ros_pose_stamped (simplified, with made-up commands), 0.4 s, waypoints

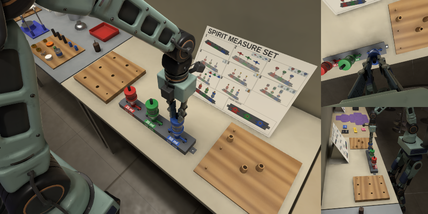R 422 -94 1024, 0 0 -100, -13 -99 0, 23. Base. Camera 72 -305 1587, 48 39 -78, 56 -83 -6
pose: {position: {x: 0.4215, y: -0.0937, z: 1.0236}, orientation: {x: 0.998, y: -0.067, z: 0.002, w: 0.001}}
gripper: {position: 0.0226}
base: {forward: 0.0000, left: 0.0000, turn_left: 0.000}

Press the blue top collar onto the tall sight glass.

pose: {position: {x: 0.4218, y: -0.0942, z: 1.0490}, orientation: {x: 0.998, y: -0.067, z: 0.003, w: 0.001}}
